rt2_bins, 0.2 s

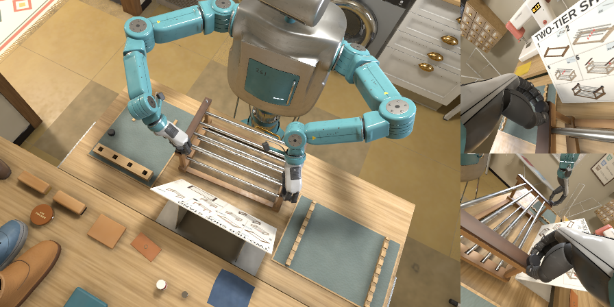R 511 -200 202, -1 -1 -100, 12 99 -1, 22, tips 15 29 124, 24 66 125, 6 66 125. L 511 200 205, 0 0 -100, -84 -54 0, 23, tips 15 -28 124, 24 -67 125, 7 -66 125. Base. Camera 950 121 1271, -41 -12 -90, -39 92 5

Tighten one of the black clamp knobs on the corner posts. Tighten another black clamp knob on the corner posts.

0 128 128 128 128 128 59 237 128 127 128 128 129 128 128 129 128 128 128 128 129 128 60 234 127 129 128 128 128 128 128 128 128 128 128 128
